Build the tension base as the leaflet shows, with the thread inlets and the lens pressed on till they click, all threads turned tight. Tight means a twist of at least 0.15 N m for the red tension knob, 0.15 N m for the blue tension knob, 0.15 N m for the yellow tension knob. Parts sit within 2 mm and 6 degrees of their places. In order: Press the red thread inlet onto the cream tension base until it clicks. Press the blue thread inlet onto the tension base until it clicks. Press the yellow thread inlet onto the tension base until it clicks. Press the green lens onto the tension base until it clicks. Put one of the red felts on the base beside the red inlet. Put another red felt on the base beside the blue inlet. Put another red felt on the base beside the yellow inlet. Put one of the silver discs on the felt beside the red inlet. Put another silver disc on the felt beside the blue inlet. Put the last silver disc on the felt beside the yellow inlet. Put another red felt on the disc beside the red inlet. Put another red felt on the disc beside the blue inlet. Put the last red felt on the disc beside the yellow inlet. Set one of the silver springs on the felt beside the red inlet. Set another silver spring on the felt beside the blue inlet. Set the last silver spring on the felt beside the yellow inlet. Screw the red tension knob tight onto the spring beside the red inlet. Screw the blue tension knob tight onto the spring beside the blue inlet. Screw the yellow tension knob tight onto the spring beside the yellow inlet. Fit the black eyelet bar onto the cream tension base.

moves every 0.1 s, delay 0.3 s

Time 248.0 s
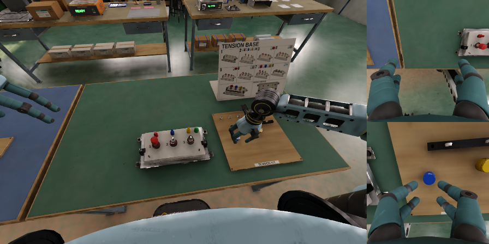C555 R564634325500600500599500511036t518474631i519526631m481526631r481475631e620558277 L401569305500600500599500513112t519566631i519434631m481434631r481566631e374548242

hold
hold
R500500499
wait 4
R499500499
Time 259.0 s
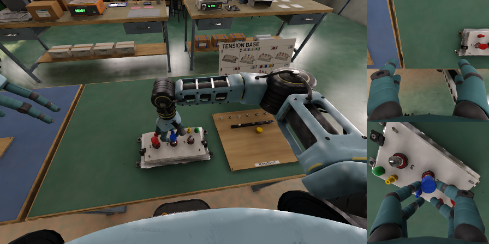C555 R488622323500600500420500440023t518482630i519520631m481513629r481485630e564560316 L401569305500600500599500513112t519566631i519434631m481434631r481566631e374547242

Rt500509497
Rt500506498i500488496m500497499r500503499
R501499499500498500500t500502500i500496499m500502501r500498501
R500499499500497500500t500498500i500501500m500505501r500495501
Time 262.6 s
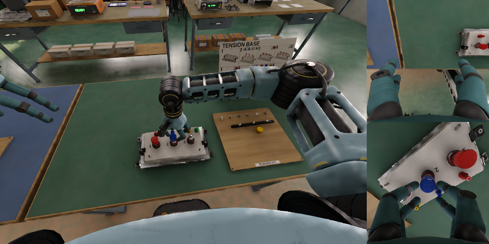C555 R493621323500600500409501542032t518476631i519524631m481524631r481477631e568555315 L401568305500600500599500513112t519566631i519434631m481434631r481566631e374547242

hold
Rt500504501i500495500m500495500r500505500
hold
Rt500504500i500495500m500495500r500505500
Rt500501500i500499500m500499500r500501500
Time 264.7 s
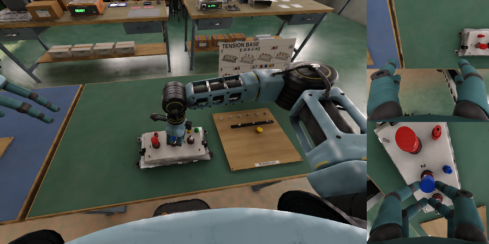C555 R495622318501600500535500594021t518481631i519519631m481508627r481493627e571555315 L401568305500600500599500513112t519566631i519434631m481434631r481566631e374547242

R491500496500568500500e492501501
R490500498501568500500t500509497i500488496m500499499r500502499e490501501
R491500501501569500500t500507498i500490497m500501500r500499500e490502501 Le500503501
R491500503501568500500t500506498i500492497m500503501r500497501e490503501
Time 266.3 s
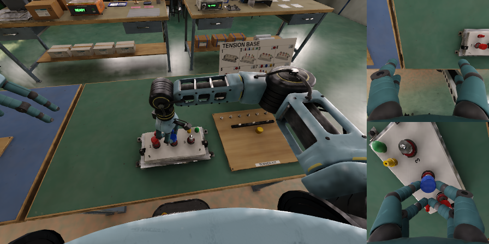C555 R487622321500600500449500414021t519482631i519519631m481507627r481494627e563559316 L401568305500600500599500513112t519566631i519434631m481434631r481566631e375547242

Ri500491497r500498501
R502500500500504500500t500504499r500498501
R502500499i500492498m500502501r500498501
Rm500502501r500498501
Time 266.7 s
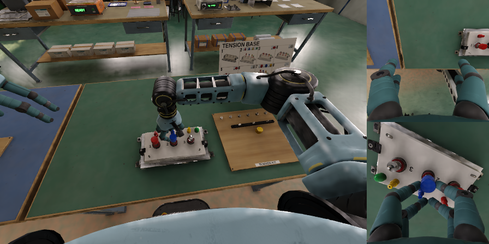C555 R488622323500600500414500449022t518482631i519520631m481509628r481492628e565560315 L401568305500600500599500512112t519566631i519434631m481434631r481566631e374547242

Rt500504499i500493498m500502501r500498500
Rt500503499i500494498
R501499499500499500500t500501500i500498500m500499500r500501500
R501499499500497500500t500499500i500501500m500500499r500501500
R500499498500492500500t500497500i500503500m500502500r500498500
R499500498500486500500t500495500i500505500m500505500r500495500
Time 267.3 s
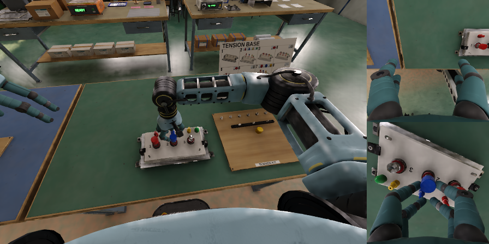C555 R488622323500600500413500451022t518482631i519520631m481511629r481489629e565560315 L401568305500600500599500513112t519566631i519434631m481434631r481566631e374547242

R498500496500474500500t500494500i500505499m500509501r500489501
R497500495500461500500t500497500i500501500m500510502r500489502
R496499492500447500500
R496499490500438501500m500505501r500495501
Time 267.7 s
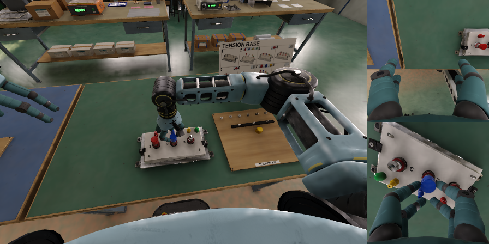C555 R488622323500600500417500444028t518479631i519523632m481513629r481488629e564560316 L401568305500600500599500513112t519566631i519434631m481434631r481566631e374547242

R498499489500432501500i500499500
R500499488500430501500r500498500
R503499488500429500500e501495500
R505499489500429500500e503494500
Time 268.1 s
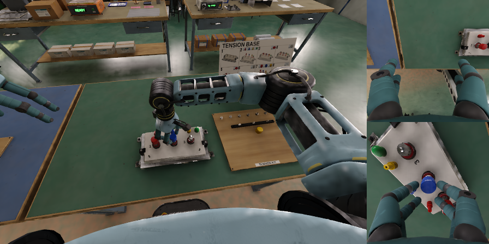C555 R486622321500600500462500408033t518476631i519525631m481522631r481478631e563559316 L401568305500600500599500513112t519566631i519434631m481434631r481566631e374547242

R507499490500429500500m500501500e505494500
R509500491500430500500e506496500
R510499493500430501500e508495500
R511499495500430501500 Le500500501
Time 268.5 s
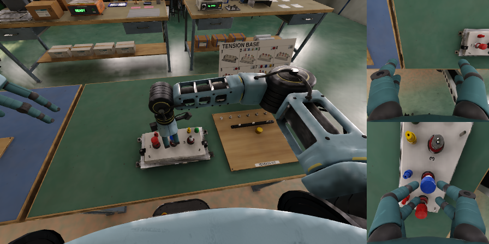C555 R487622317500600500545500411032t518476631i519524631m481523631r481476631e563559316 L401569305500600500599500512112t519566631i519434631m481434631r481566631e374547242

R512500497500429500500e511498499
R512499500500429500500e509498499
R512500502500429500500
R511499505500429500500
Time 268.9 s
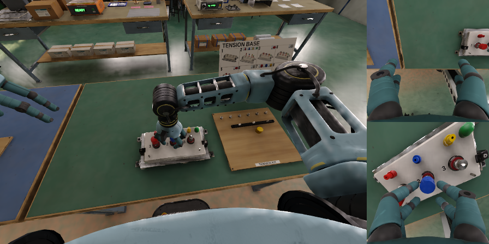C555 R490621315500600500597500476032t518476631i519524631m481524631r481476631e566556316 L401568305500600500599500513112t519566631i519434631m481434631r481566631e374547242

R510499507500429500500
R508500508500429500500
R505500509500430500500
R503500510500430500500
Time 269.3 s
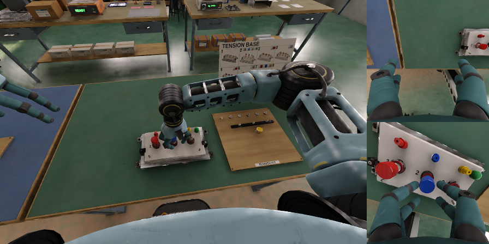C555 R493622316500600500581500559032t518476631i519524631m481524631r481476631e569555315 L401568305500600500599500513112t519566631i519434631m481434631r481566631e374547242

R501500510500429500500
R499500510500429501500
R496499509500429501500
R494499508500431500500
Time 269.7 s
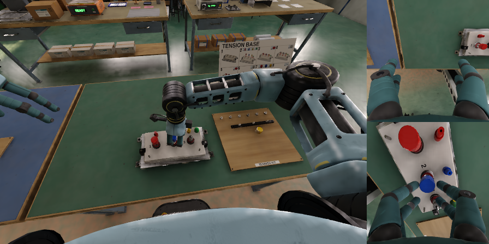C555 R495622319500600500508500600032t518476631i519524631m481524631r481476631e571555315 L401568305500600500599500513112t519566631i519434631m481434631r481566631e374547242

R494499506500441500500e491495502
R495500504500454500500e492496501
R497500501500473500500e496497501
R500499500
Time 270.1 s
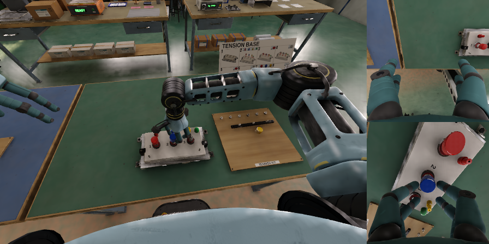C555 R494622322500600500430500571032t518476631i519524631m481524631r481476631e570555315 L401568305500600500599500513112t519566631i519434631m481434631r481566631e374547242

R501499500501496500500
hold
hold
Rt500505500i500494500m500496500r500505500
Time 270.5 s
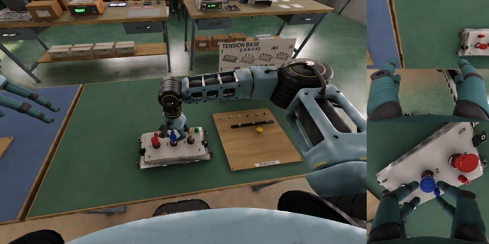C555 R492622324500600500407501536032t518476631i519524631m481524631r481476631e568554315 L401569305500600500599500513112t519566631i519434631m481434631r481566631e374547242

hold
Rt500505500i500494500
Rt500504500i500499499m500496500r500504500
Rt500504499i500493498m500496499r500505499
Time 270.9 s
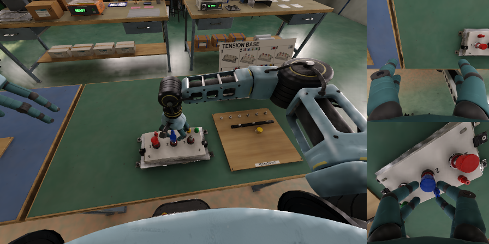C555 R492622324500600500406500535030t518477631i519523631m481524631r481477631e568554315 L401569305500600500599500513112t519566631i519434631m481434631r481566631e374547242

Rt500511496i500481493m500484495r500516494
R501499499500502500500t500518492i500470486m500475488r500525488
R503499498500511500500i500472487m500479490r500521490
R505499496500524500500t500516494i500474489m500490495r500510495
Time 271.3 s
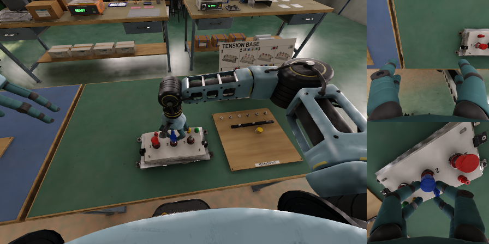C555 R492622324500600500406500535024t518481631i519521631m481519631r481482631e568554315 L401569305500600500599500513112t519566631i519434631m481434631r481566631e374547242

R507499494500541501500t500513495i500478491m500495498r500505498
R508499492500555501500t501511496i500480493m500497499r500503499
R507499491500564500500t501510497i500482494m500499500r500501500
R505499489499567500500t501509497i500484494m500500501r500500501
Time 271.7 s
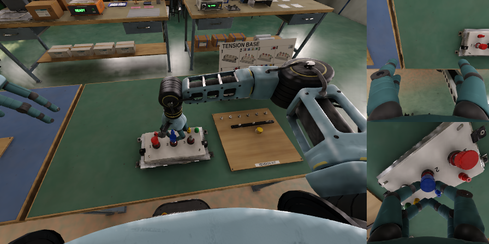C555 R493622323501600500412500547020t518482631i519519631m481506626r481495626e568554315 L401569305500600500599500513112t519566631i519434631m481434631r481566631e374547242

R503499489499568500500i500485495m500501501r500499501
R501499488500568500500t500508498i500487496m500502501r500498501
R499499489500568500500t500507498i500488496m500503501r500497501
R496500489500568500500t500507498i500490497m500503501r500497501
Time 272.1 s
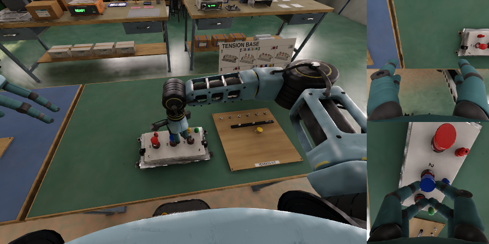C555 R495622321500600500464500593021t519482631i519519631m481508627r481494627e570555315 L401568305500600500599500512112t519566631i519434631m481434631r481566631e374547242

R494500491500568500500t500506498i500491497m500504501r500496501
R493500492500568500500
R491499494500568500500e492501501
R490499496500568500500t500509497i500488496m500498499r500502499e490500502
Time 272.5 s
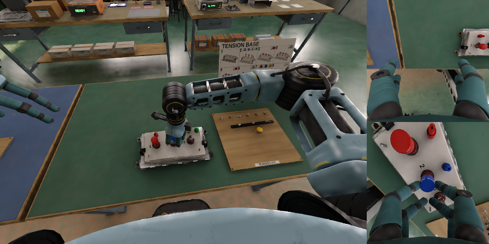C555 R495622317500600500545500590022t518481631i519519631m481510628r481491628e571556315 L401568305500600500599500513112t519566631i519434631m481434631r481566631e374547242

R490500499501568500500t500511497i500485495m500494498r500505498 Le500501501
R490500501501568500500t500511496i500484494r500507497
R491499504501568500500i500483494m500495498r500505498
R492500506500568500500t501510497i500485495m500498500r500502500
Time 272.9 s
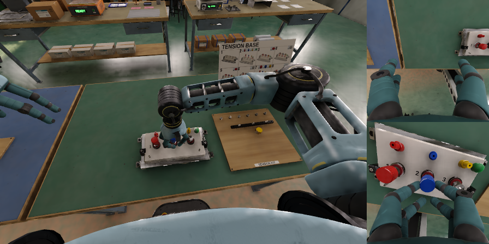C555 R492623314500600499596500528022t518481631i519519631m481512629r481489629e568557316 L401569305500600500599500512112t519566631i519434631m481434631r481566631e374547242

R493500508500569500500t501509497i500486495m500501500r500500501
R495500509500569500500i500487496r500499501
R497499510501568500500t501508498i500488496m500502501r500498501
R499499511501568500500t500507498i500489497m500503501r500497501
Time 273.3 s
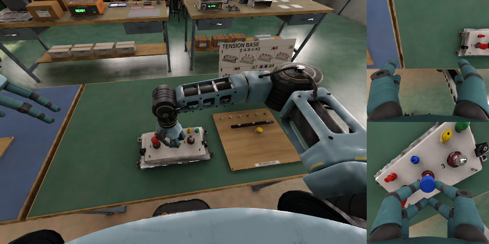C555 R488622315500600500585500448021t518481631i519519631m481508627r481494627e565557316 L401569305500600500599500513112t519566631i519434631m481434631r481566631e374547242

R502500511500568500500i500490497r500497501
R504500511500568500500t500506498m500503501r500497501
R506500510500568499500i500490497r500497501
R508500509500566499500
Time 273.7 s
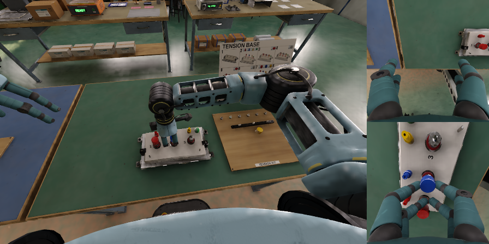C555 R486622318500600500519500402022t518481631i519519632m481510628r481492628e563558316 L401569305500600500599500513112t519566631i519434631m481434631r481566631e375547242

R508500507500557500500i500489497m500499500r500500499
R508499505500545500500t501507498i500488496r500502499
R506499502500528500500i500487496m500498499r500503499
hold
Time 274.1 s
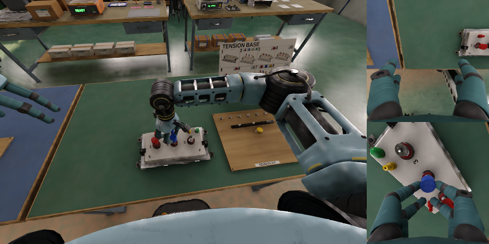C555 R487622322500600500441500419022t518481631i519520632m481512629r481489629e564560315 L401569305500600500599500512112t519566631i519434631m481434631r481566631e375547242

Rr500501500
Ri500488496r500499500
Rt500506498m500501500
Rt500504499i500491498
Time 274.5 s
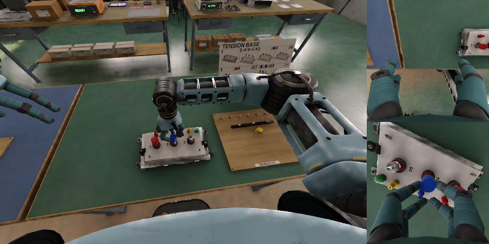C555 R488622323500600500413500450022t519482631i519520632m481511628r481491628e565560315 L401569305500600500599500512112t519566631i519434631m481434631r481566631e374547242

R502500499500498499500t500501500i500497499r500501500
R501500499500496499500t500499500i500501500r500499500
R501500498500492500500t500497500i500503500m500503500r500497500
R500499497500486500500t500495500i500505500m500505501r500495501
R498499496500474500500t500494500i500504499m500509502r500490502
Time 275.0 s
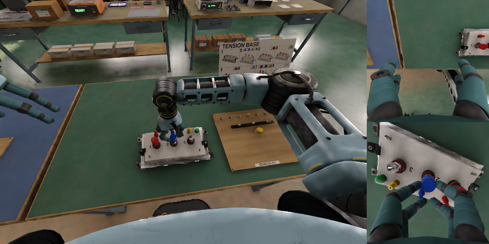C555 R488622323500600500413500450023t518481631i519521632m481511628r481491628e565560315 L401569305500600500599500513112t519566631i519434631m481434631r481566631e374547242

R496499495500461500500t500497500i500502499m500509502r500490502
R496500493500447500500i500500499m500508502r500491502
R496499491500437501500i500499500r500494501
R498499489500432501500i500499500m500503501r500496501
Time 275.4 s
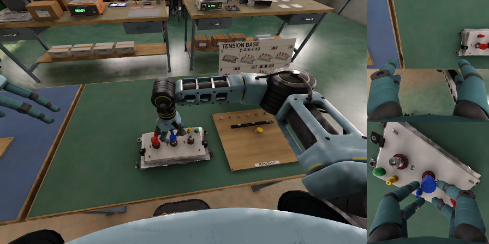C555 R488622323500600500426500432033t518476631i519525632m481517629r481484629e564560316 L401569305500600500599500513112t519566631i519434631m481434631r481566631e374547242

R500499488500430501500
R503499488501430500500
R505499488500429500500m500501500
R507500489500429500500
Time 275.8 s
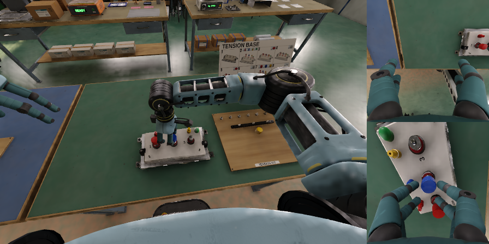C555 R486622320500600500493500400033t518476631i519525631m481523631r481477631e563559316 L401569305500600500599500513112t519566631i519434631m481434631r481566631e374547242

R509500491500429500500
R510500493500430500500e507494500
R511499496500430500500e509492500
R512499498500429500500 Le500499500
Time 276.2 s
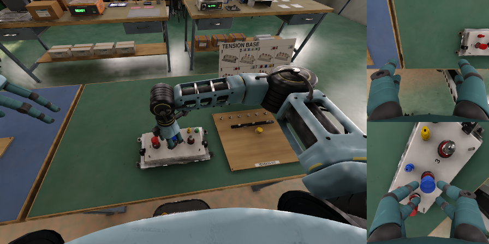C555 R488622316500600500571500430032t518476631i519524631m481524631r481476631e564559316 L401569305500600500599500513112t519566631i519434631m481434631r481566631e374547242

R513499500500429500500
R512499502500429500500
R511500504499430500500
R509500507499430500500
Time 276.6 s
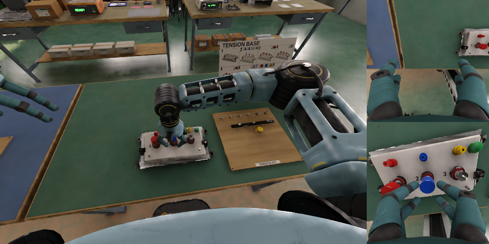C555 R491621315500600500600500509032t518476631i519524631m481524631r481476631e567556315 L401568305500600500599500513112t519566631i519434631m481434631r481566631e374547242

R507500508500429500500
R505500509500429501500
R504499510500429500500
R501499510500429500500
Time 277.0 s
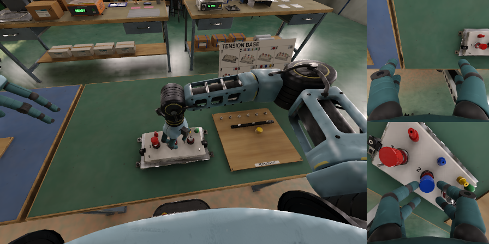C555 R494622317500600500558500581032t518476631i519524631m481524631r481476631e570555315 L401569305500600500599500513112t519566631i519434631m481434631r481566631e374547242

R499499510500429500500
R496500509500429500500
R495500508500431500500
R494500506500441501500
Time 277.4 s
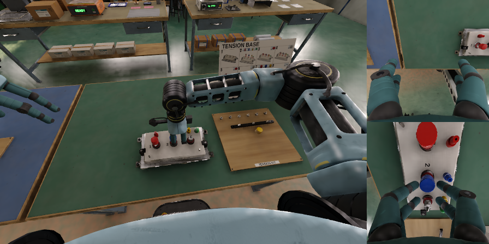C555 R495622320500600500476500597032t518476631i519524631m481524631r481476631e571555315 L401569305500600500599500513112t519566631i519434631m481434631r481566631e374547242

R495499504500455501500
R497499501500473500500
R499499500500487500500
hold
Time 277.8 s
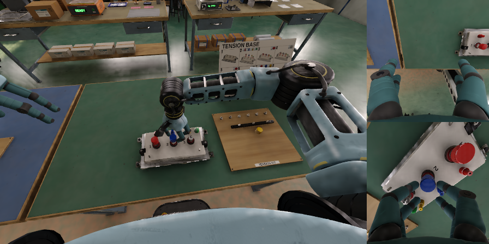C555 R493622323500600500414500551032t518476631i519524631m481524631r481476631e569555315 L401569305500600500599500513112t519566631i519434631m481434631r481566631e374547242

hold
hold
Rt500505500i500495500m500495500r500505500
hold
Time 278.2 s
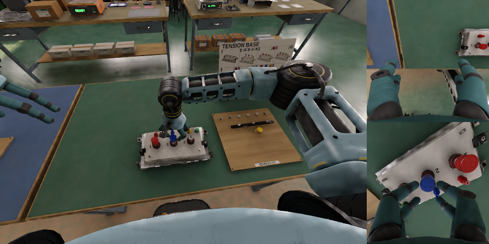C555 R492622324500600500407500535032t518476631i519524631m481524631r481476631e568555315 L401569305500600500599500513112t519566631i519434631m481434631r481566631e374547242

Rt500505500i500495500m500495500r500505500
Rt500501500i500498500m500499500r500501500
Rt500508497i500487495m500488496r500512496
Rt500516493i500475489m500478490r500522490
R502500499501502500500t500519491i500470485m500473486r500527486
R503499498500511500500t500517493i500473487m500483491r500517491
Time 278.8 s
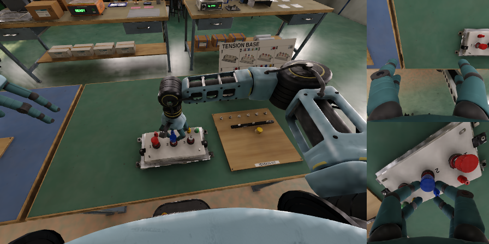C555 R492622324500600500407500536025t518480631i519521632m481519631r481481631e568555315 L401569305500600500599500513112t519566631i519434631m481434631r481566631e374547242

R505499497500524500500t500517494i500473488m500488495r500512495
R506499494500541500500t500516494i500474489m500490495r500510495
R508499492500555500500i500475490m500491496r500510496
R507499491500564500500t500515495i500477491m500492496r500508496e506497500
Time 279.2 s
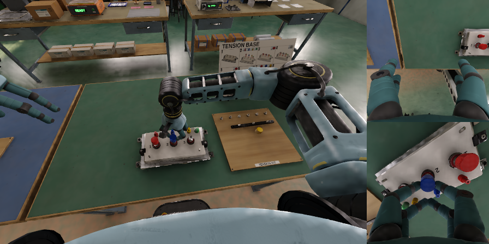C555 R493622324500600500408500539021t518482630i519519631m481506626r481495626e568555315 L401569305500600500599500513112t519566631i519434631m481434631r481566631e374547242

R506499490500567500500t501513495i500478491m500493497r500507497
R503499489500568500500t501513496i500480492m500494498r500506498
R501499488500568500500t501512496i500481493m500496498r500504498
R499499489500568500500i500482493m500496498r500504498
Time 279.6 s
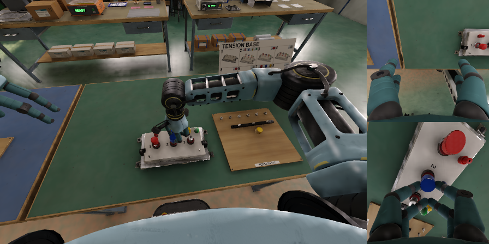C555 R495622322500600500446500584021t518482630i519519631m481506626r481494626e570555315 L401569305500600500599500513112t519566631i519434631m481434631r481566631e374547242

R497500490500568500500t500511497i500484494m500497499r500503499
R494500491500568500500t500510497i500485495m500498499r500502499
R493500492500568500500m500499499r500501499
R491500495500568500500t500510497i500487496m500499500
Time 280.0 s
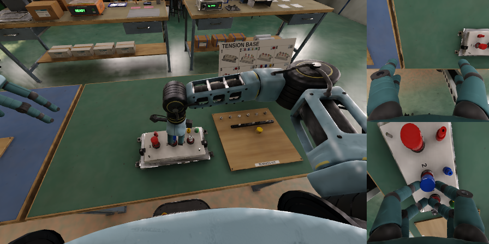C555 R495622318500600500525500597021t519481631i519519631m481506627r481494627e571555315 L401568305500600500599500513112t519566631i519434631m481434631r481566631e374547242

R491500497500568500500t500509497m500500501r500500499
R490500499500568500500m500499500
R490500501500568500500r500501500
R491500504501568500500
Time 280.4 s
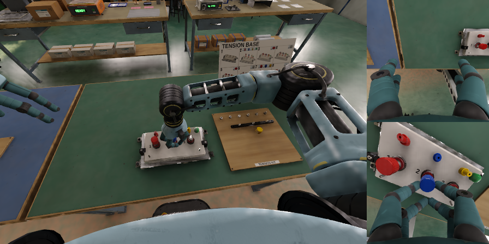C555 R493622315500600500588500547022t518481631i519519631m481507627r481493627e569556316 L401568305500600500599500513112t519566631i519434631m481434631r481566631e374547242

R492500506501568500500e490499501
R493500508501569500500e491501500
R495500509500569500500e493501500 Le500498499
R497500510500568500500
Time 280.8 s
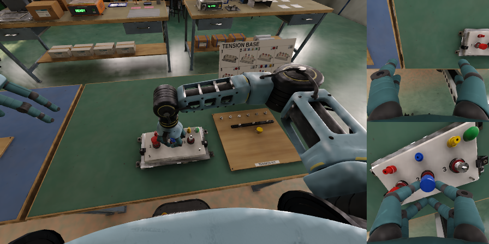C555 R489622315500600500594500467022t518481631i519519631m481507628r481493627e566558316 L401568305500600500599500513112t519566631i519434631m481434631r481566631e374547242

R499500511500568500500
R501500511500568500500m500500499r500499500
R504500511501568500500
R506500510501568499500t501508498
